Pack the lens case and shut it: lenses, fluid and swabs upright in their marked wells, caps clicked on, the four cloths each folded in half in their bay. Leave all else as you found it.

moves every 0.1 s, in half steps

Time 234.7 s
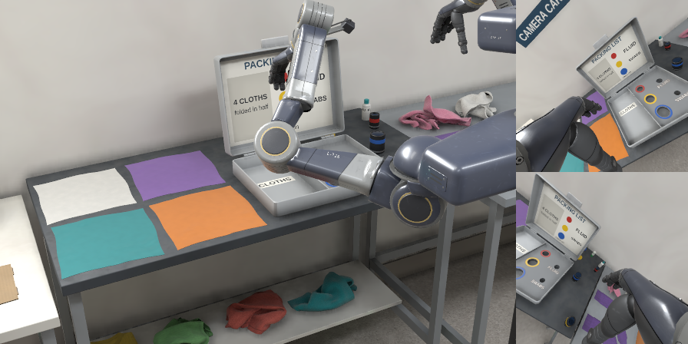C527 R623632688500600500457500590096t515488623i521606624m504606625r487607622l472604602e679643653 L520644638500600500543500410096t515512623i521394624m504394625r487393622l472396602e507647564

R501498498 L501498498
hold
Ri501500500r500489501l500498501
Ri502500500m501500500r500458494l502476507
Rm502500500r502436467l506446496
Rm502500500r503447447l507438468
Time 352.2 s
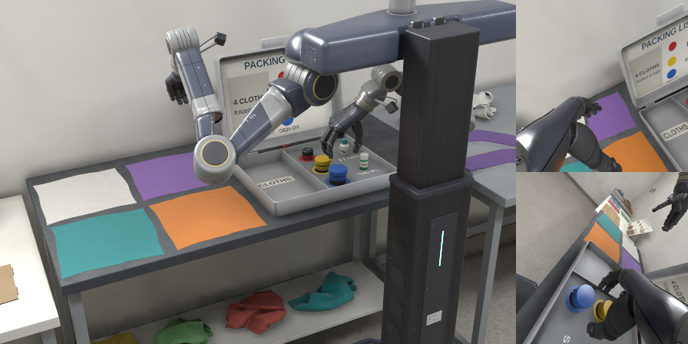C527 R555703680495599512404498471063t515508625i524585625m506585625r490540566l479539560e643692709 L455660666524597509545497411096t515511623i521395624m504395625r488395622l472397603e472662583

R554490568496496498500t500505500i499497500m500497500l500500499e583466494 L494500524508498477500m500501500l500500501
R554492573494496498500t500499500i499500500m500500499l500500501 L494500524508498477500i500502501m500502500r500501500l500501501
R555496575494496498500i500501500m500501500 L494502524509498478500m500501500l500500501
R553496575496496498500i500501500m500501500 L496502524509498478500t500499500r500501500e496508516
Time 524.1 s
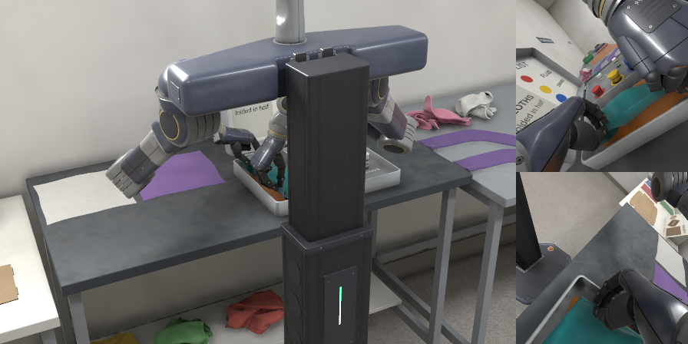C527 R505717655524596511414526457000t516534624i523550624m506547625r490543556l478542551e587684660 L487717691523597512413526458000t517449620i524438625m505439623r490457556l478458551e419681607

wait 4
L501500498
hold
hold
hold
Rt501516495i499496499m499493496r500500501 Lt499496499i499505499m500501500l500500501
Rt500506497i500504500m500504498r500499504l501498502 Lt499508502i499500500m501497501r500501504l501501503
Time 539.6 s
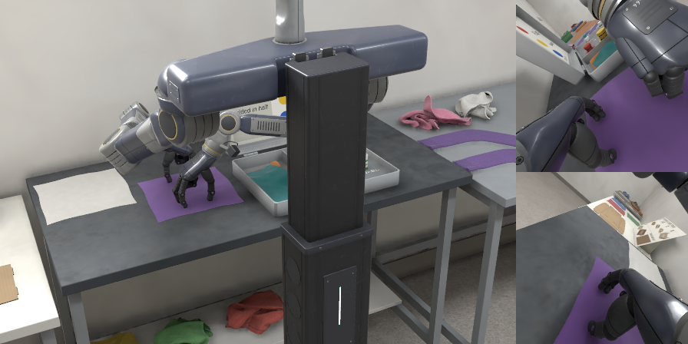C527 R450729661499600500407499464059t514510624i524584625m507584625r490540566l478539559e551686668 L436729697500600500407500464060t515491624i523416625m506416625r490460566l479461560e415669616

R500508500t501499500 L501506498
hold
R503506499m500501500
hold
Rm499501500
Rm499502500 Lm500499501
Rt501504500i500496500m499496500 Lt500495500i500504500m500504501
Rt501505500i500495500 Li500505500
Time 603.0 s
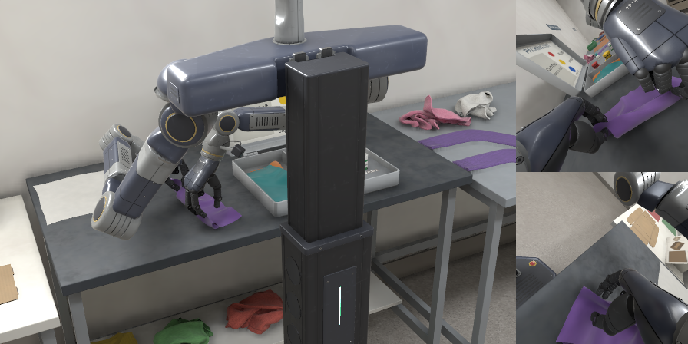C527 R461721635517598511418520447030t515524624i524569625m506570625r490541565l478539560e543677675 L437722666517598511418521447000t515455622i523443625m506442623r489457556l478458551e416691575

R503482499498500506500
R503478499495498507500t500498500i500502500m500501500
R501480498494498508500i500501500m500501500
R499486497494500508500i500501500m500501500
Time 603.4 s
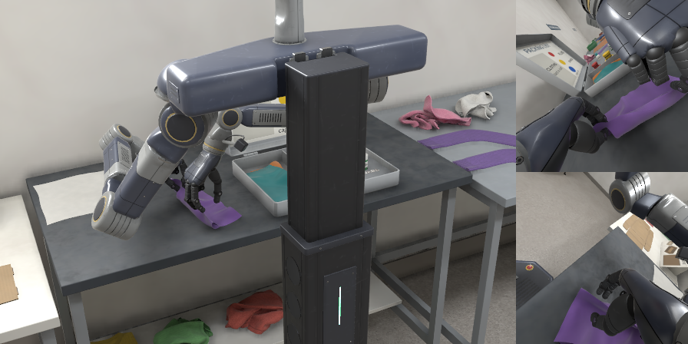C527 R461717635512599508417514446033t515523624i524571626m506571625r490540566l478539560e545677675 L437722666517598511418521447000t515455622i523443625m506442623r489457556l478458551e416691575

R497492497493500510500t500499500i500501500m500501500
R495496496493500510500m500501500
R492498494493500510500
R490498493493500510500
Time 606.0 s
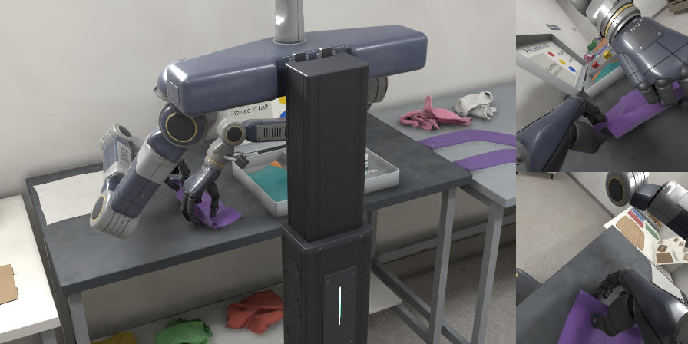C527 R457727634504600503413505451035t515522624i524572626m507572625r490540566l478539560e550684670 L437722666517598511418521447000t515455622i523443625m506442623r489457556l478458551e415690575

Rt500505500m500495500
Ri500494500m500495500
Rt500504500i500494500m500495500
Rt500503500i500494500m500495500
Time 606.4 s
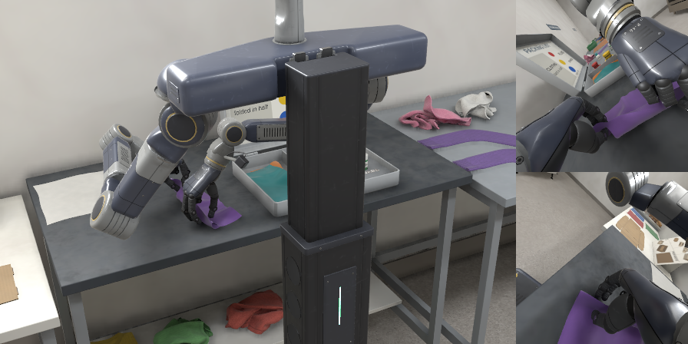C527 R457727634504600503413505451023t515527624i524564626m506566625r490540566l478539560e550684670 L437722666517598511418521447000t515455622i523443625m506442623r489457556l478458551e415690575

Rt500503500i500494500m500495500
Rt500504500i500494500m500495500
Rt500504500i500494500m500495500
Rt500504500i500494500m500495500
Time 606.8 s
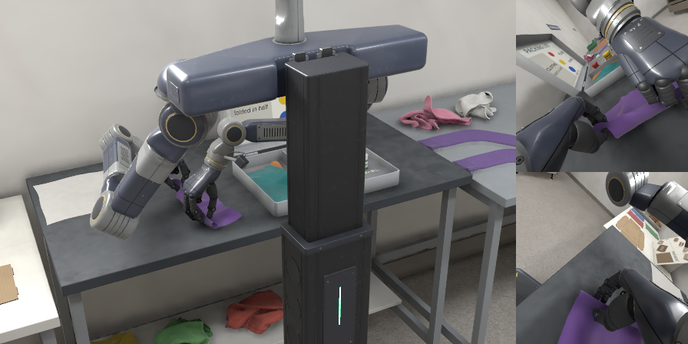C527 R457727634504600503413505451012t515532624i524557626m506559625r490540566l478539560e550684670 L437722666517598511418521447000t515455622i523443625m506442623r489457556l478458551e415690575

Rt500504500i500494500m500495500
Rt500504500i500494500m500495500
Rt500504500i500493499m500495500
Rt500504500i500494498m500495500
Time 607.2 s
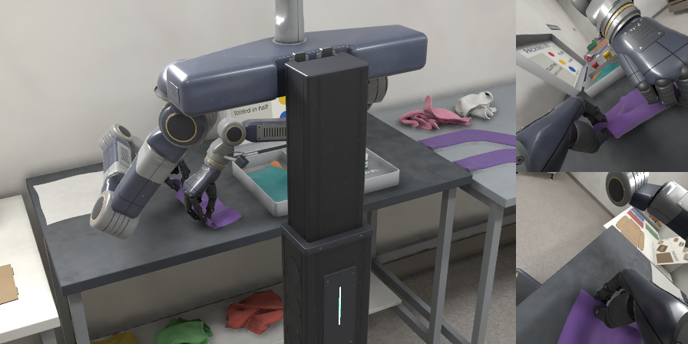C527 R457727634504600503413505451001t515536624i524550626m507553626r490540566l478539560e550684670 L437722666517598511418521447000t515455622i523443625m506442623r489457556l478458551e415690575

Rt500504500m500494500
Rt500505500m500494500
Rt500506500
Rt500507499
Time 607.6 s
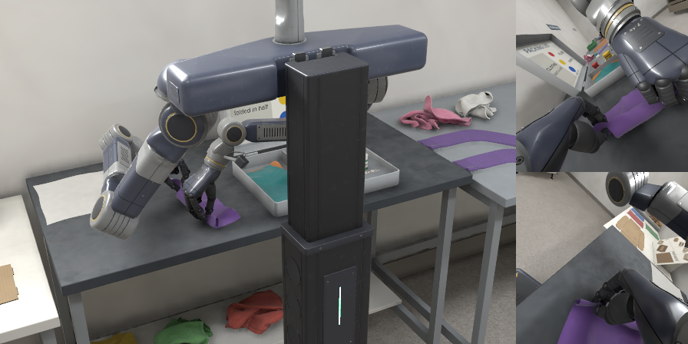C527 R457727634504600503413505451000t515537626i525549625m507550627r490540566l478539560e550684670 L437722666517598511418520447000t515455622i523443625m506442623r489457556l478458551e415690575

Ri499501500m499496498
Rt501512496i498497499m499493496r500500499l501500499
Rt502519493i497493498m498489494r500500497l501500497
Rt502523491i497490497m498487493
Rr500500497
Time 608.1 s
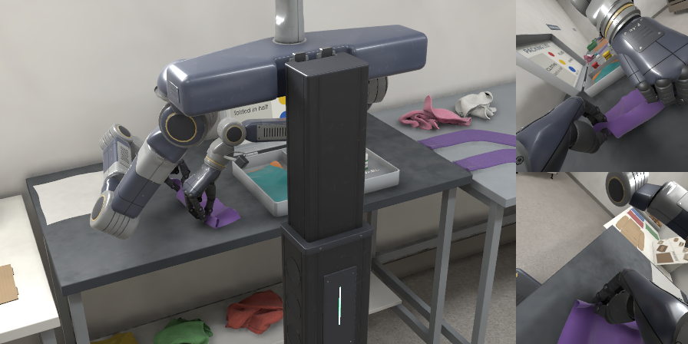C527 R457727634504600503413505451000t515538625i524549625m507549627r490540563l479539557e550684670 L437722666517598511418521447000t515455622i523443625m506442623r489457556l478458551e415690575

Rr500500497l501500498
Rm497488493l501500498
Rt501523491r500500497l500500498
Rr500500497l500500498
Rl500500498
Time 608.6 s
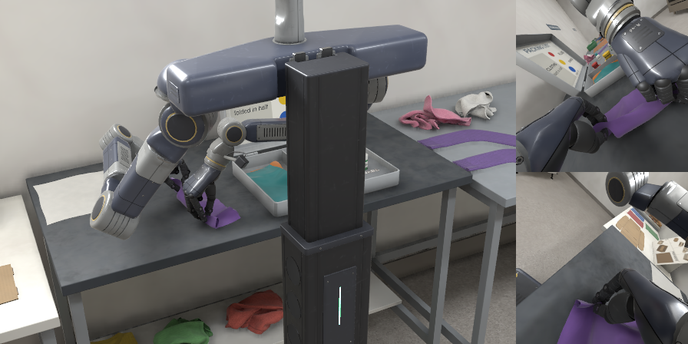C527 R457727634504600503413505451000t516538625i525549625m509549627r490540560l479539554e550684670 L437722666517598511418520447000t515455622i523443625m506442623r489457556l478458551e415690575

Rr500501497l500501498
R502496496l500501498 L501496498
R500492496 L499494497499502502500
R499486497r499501499l500501499 L496490498498502504500
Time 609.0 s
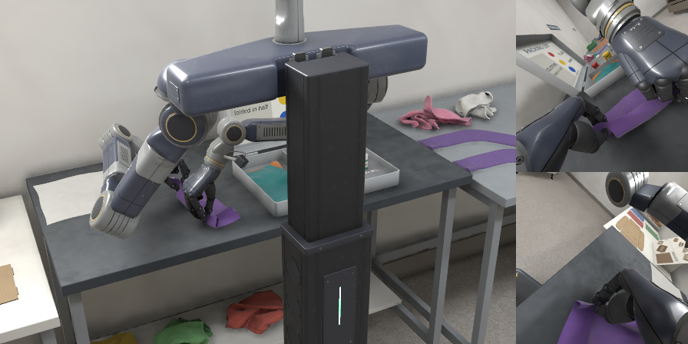C527 R457726633504600503413505451000t516538625i525549625m508549627r490541557l479540552e549684670 L437721666517598511417520448000t515455622i523443625m506442623r489457556l478458551e415690575

R497484497l500501499 L496488498498502504500
R495484496r500502499 L495488496498502504500
R496482494498502499500 L493488495496504505500
R496482494 L493488495496504505500
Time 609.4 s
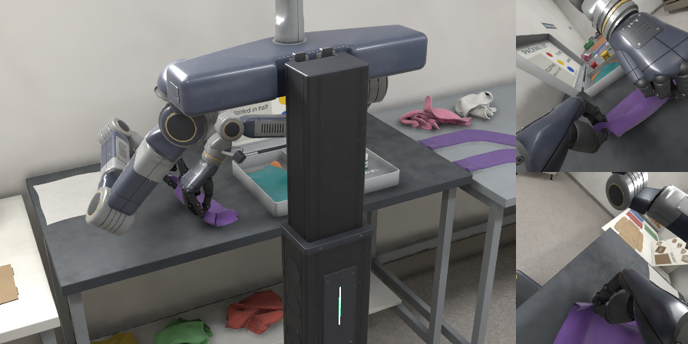C527 R456723633504600502413505451000t516538625i525549625m508549627r490543556l478541551e547683671 L435719665514599508415516449000t515455622i523443625m506442623r489457556l478458551e413688576

R495484496 L495488496498502504500
R493486495 L493488495498502504500
R492486494 L493490495498502506500
R492486494 L493490495498502506500
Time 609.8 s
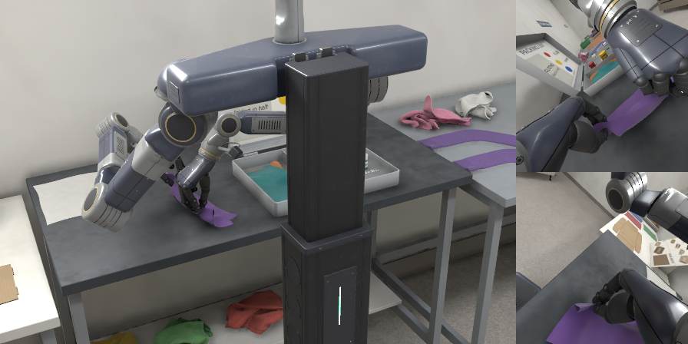C527 R454719632504600502413505451000t516538625i525549625m508549627r490543556l478541551e545681672 L434717664511599507414513450000t515455622i523443625m506442623r489457556l478458551e411686577

R494486493 L493490495496504505500
R492486492 L493490495
R490486493 L493492495499500502500
R490488493 L492492494498500504500
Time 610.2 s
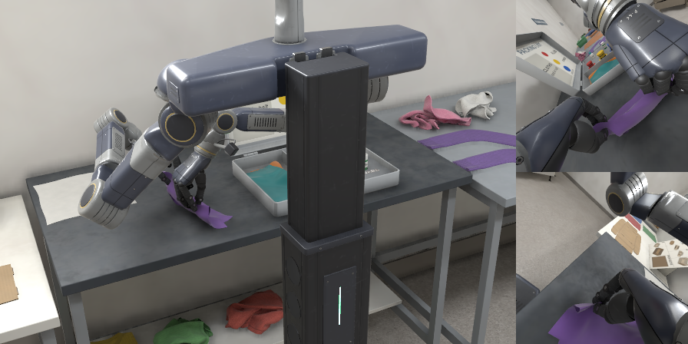C527 R451716631505600502413505451000t516538625i525549625m508549627r490543556l478541551e541680672 L431715663509600505413510451000t515455622i523443625m506442623r489457556l478458551e409685578

R490490493 L492490492498500504500
R490490493 L494492493
R492492494 L493494495499500502500
R495494496 L495496496
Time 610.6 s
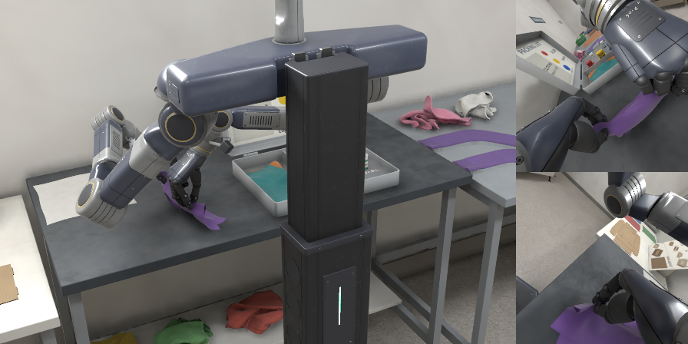C527 R449715630505600502413505451000t516538625i525549625m508549627r490543556l478541551e538678672 L429714662507600504413508451000t515455622i523443625m506442623r489457556l478458551e408684577

R497496497 L499496497
hold
hold
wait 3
R504500500
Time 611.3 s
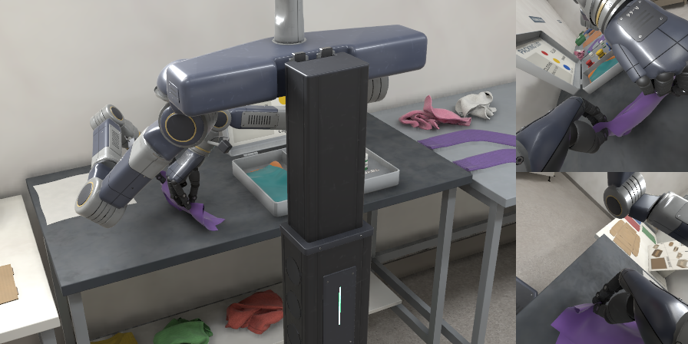C527 R448714629505600502413505451000t516538625i525549625m508549627r490543556l478541551e537678672 L429713662507600503413507451000t515455622i523443625m506442623r489457556l478458551e408684577

hold
hold
R503498499501500498500
hold
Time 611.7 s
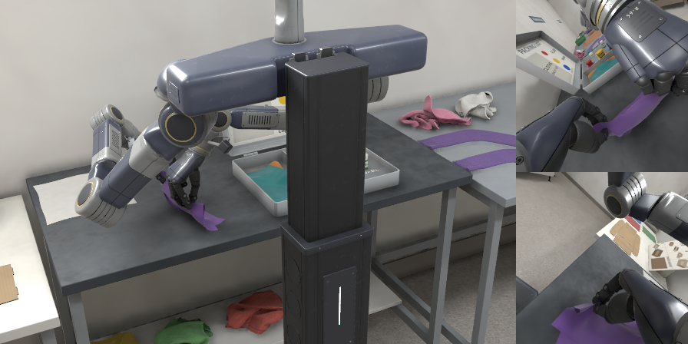C527 R448714629505600502413505451000t516538625i525549625m508549627r490543556l478541551e537678672 L429713662507600503413507451000t515455622i523443625m506442623r489457556l478458551e408684577

hold
R504496500 L503496499499500502500
R507494503499500502500 L506494502499498502500
R511490505498498504500 L507492503498498504500
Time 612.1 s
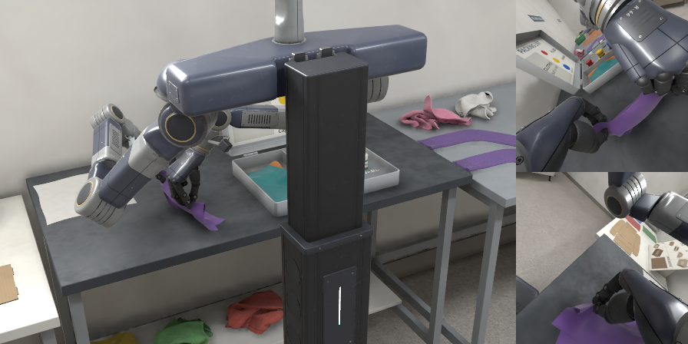C527 R449714630505600502413505451000t516538625i525549625m508549627r490543556l478541551e538678673 L429713662506600503413507451000t515455622i523443625m506442623r489457556l478458551e408683578

R513488505 L509490504
R513488505499498502500 L509490504498498504500
R512488507499498502500 L509490504498498504500
R514486508499498502500 L511490505498498504500
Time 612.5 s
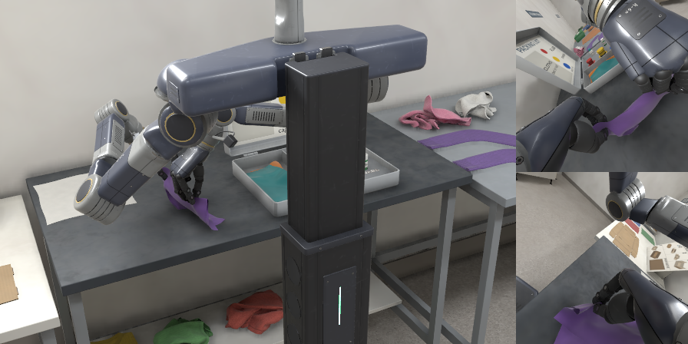C527 R451711631503600501414503450000t516538625i525549625m508549627r490543556l478541551e540678673 L430711663503600502414504450000t515455622i523443625m506442623r489457556l478458551e407682579

R515486506500498504500 L511490505498498504500
R517488507 L511490505498498504500
R517490507499498502500e517496507 L512492503498498504500
R515490506e514494508 L512492503498498504500
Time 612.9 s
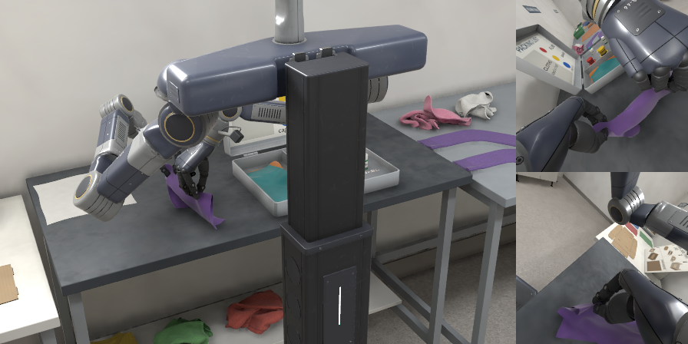C527 R454709633501600501414501449000t516538625i525549625m508549627r490543556l478541551e544678674 L432709664501600500414501448000t515455622i523443625m506442623r489457556l478458551e406681581

R515490506499498502500 L512492503499498502500
R517490507500496500500 L512492503
R517490505500496500500 L514492504500496500500
R517490507500498500500 L514494504e496494505
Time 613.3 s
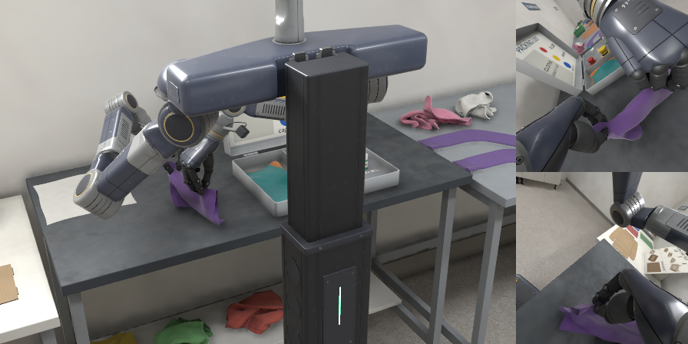C527 R457707635500600501415501447000t516538625i525549625m508549627r490543556l478541551e547678675 L434708665500600500415500447000t515455622i523443625m506442623r489457556l478458551e406681582

R517492507500498500500 L514494504500498500500
R517492505500496500500 L512494503500498500500
R519494506 L512494503502498501500
R518496508500498500500 L514496504502496501500
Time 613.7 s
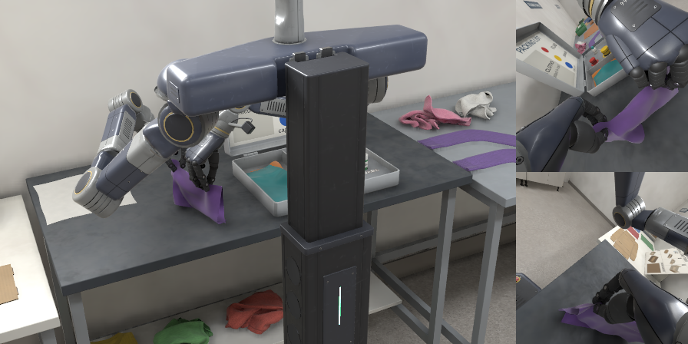C527 R460705637500600501416500445000t516538625i525549625m508549627r490543556l478541551e550678676 L437707666500600500416500445000t515455622i523443625m506442623r489457556l478458551e406680583

R519496506500496500500 L514496504500496500500
R517498505 L514496504
R517498507500498500500 L512496503500498500500
R517498507500496500500 L512498503500496500500
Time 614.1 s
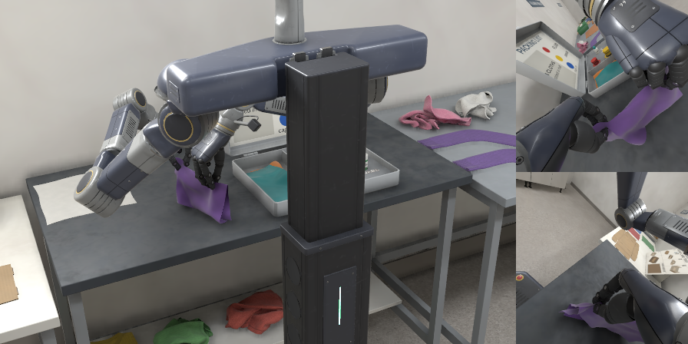C527 R464705638500600500418500443000t516538625i525549625m508549627r490543556l478541551e554678675 L439706668500600500418500443000t515455622i523443625m506442623r489457556l478458551e406680584

R516498504 L510498502
R510500502 L509498499
R506500500 L506498500500498500500
L504498500
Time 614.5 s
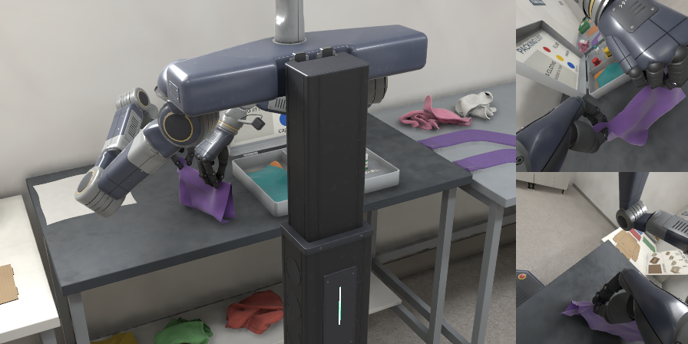C527 R466705639500600500418500442000t516538625i525549625m508549627r490543556l478541551e556678675 L441706668500600500419500442000t515455622i523443625m506442623r489457556l478458551e407681585

R503498499
hold
hold
hold
R503500499
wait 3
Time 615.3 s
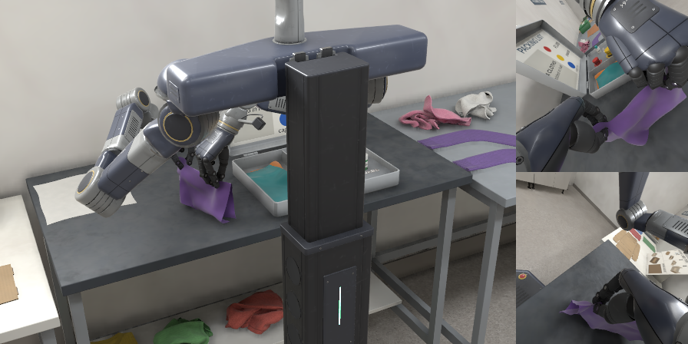C527 R466705640500600500418500442000t516538625i525549625m508549627r490543556l478541551e556678675 L441706668500600500419500442000t515455622i523443625m506442623r489457556l478458551e407681585

R499502497500498500500 L499502497
R497506497500496500500 L495504496
R495510496500496500500 L490506493502498501500
R492512494500496500500 L489508491
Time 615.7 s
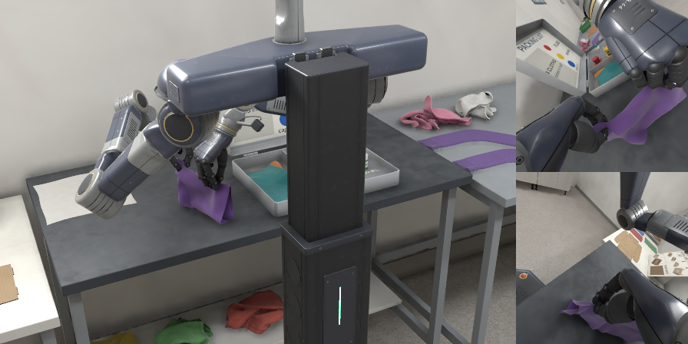C527 R465707639500600500420500440000t516538625i525549625m508550627r490543556l478541551e555678675 L439707667500600500419500441000t515455622i523443625m506442623r489457556l478458551e407681583

R488514493501498498500 L487510490501498498500
R487512490502498496500 L484510491501498498500
R486512492503498497500 L484510491503498497500
R486512492503500497500 L485510489503498497500
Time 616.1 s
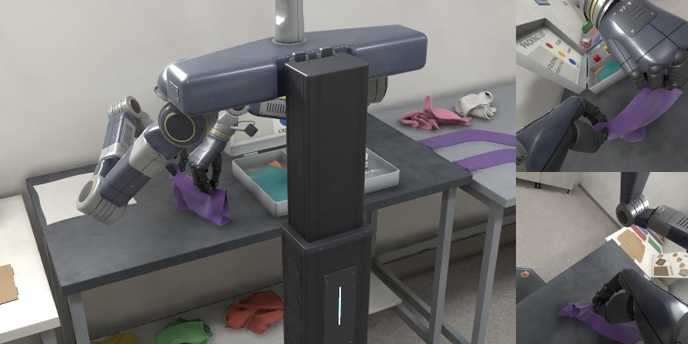C527 R462710638503600502421503439000t516538625i525549625m508550627r490543556l478541551e551678675 L436710665502600502420503440000t515455622i523443625m506442623r489457556l478458551e408683580

R485512489503500497500 L485510489503498497500
R485510489503500497500e475488507 L485510489503500497500
R487510490504500495500e475488507 L486510492504500495500
R486512492504500495500 L486512492502500494500
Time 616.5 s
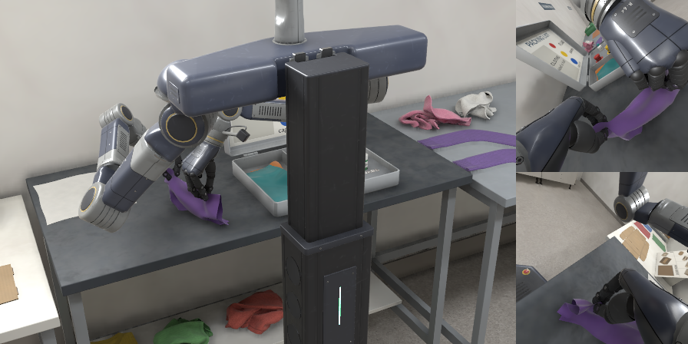C527 R458712636506600505421508439000t516538625i525549625m508550627r490543556l478541551e546676676 L432712664505600505421507440000t515455622i523443625m506442623r489457556l478458551e410686576

R486512492503502497500 L486512492502502496500
R486512492503502497500 L486512492503502497500
R487512490503500497500 L488514493504500495500
R489512491504500495500 L488514493504500495500
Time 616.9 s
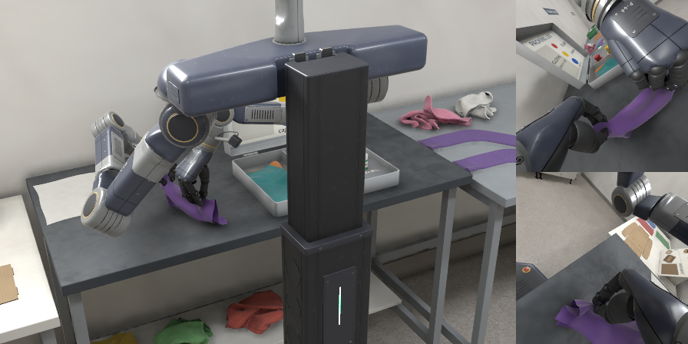C527 R455715634509599507421512440000t516538625i525549625m508550627r490543556l478541551e540676675 L429716662509599507421511440000t515455622i523443625m506442623r489457556l478458551e411687573

R489514491504502495500 L487512490504500495500
R486514492504502495500 L487514490504500495500e502502490
R486514492504500495500 L486514492504502495500
R488512493504500495500 L488512493504502495500
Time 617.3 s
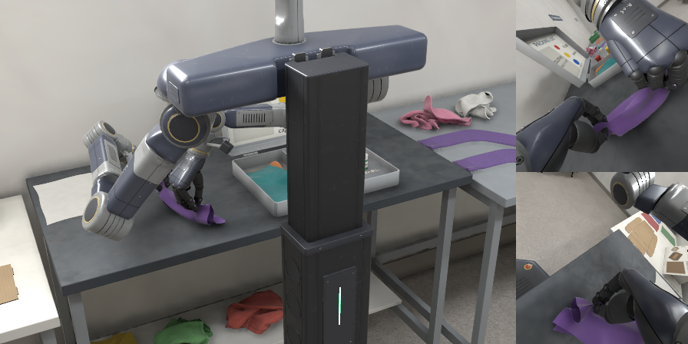C527 R451719633514599510421517441000t516538625i525549625m508550627r490543556l478541551e535675674 L425719661513599510421516442000t515455622i523443625m506442623r489457556l478458551e413689570

R491512492502502494500 L490510493505500493500
R492510492502500496500 L492510494
R495506496503500499500 L495508496502500496500
R499504497503500499500 L497504497
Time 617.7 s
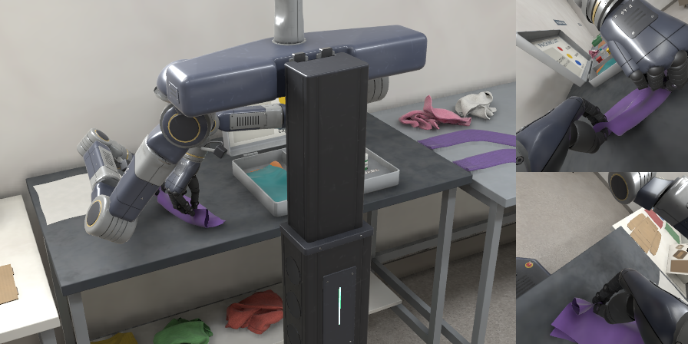C527 R449721632516598512421520442000t516538625i525549625m508550627r490543556l478541551e531674673 L424721660517598512421521442000t515455622i523443625m506442623r489457556l478458551e414690569

hold
hold
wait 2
R500500496
R498502495500502500500 L501500498
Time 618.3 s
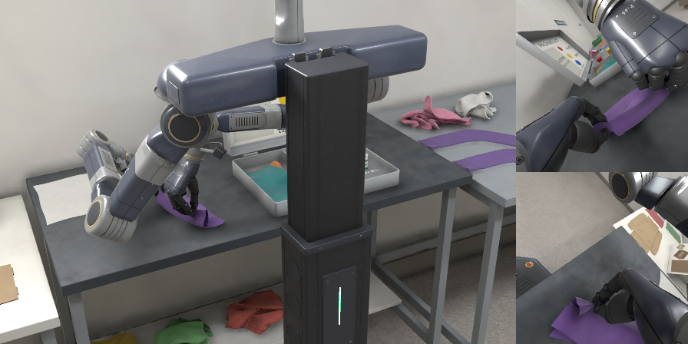C527 R449721631517598512421521442000t516538625i525549625m508550627r490543556l478541551e530674673 L423721660516598512421521442000t515455622i523443625m506442623r489457556l478458551e414690569

R496504494
R494506493 L499500497
R492506492 L499502497
R492506492500502500500 L499502497
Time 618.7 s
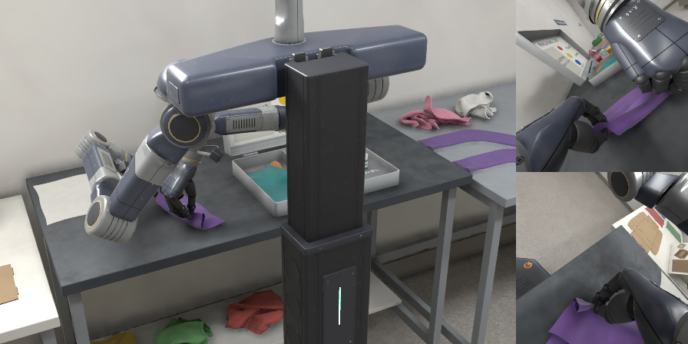C527 R447723630517598512421521442000t516538625i525549625m508550627r490543556l478541551e528674672 L423722659516598512421521442000t515455622i523443625m506442623r489457556l478458551e414690569

R493506491 L500500496
R492506492 L500500496
R494506493 L501502498500502500500
R496506494499502502500 L501502498
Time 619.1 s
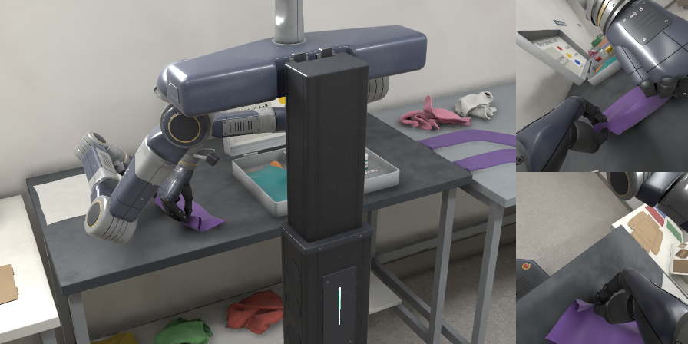C527 R445724628517598512421521443000t516538625i525549625m508550627r490543556l478541551e526674670 L422723659517598512421521443000t515455622i523443625m506442623r489457556l478458551e414690569

R498504495
R500500496 L501498498
R501500498
hold
hold
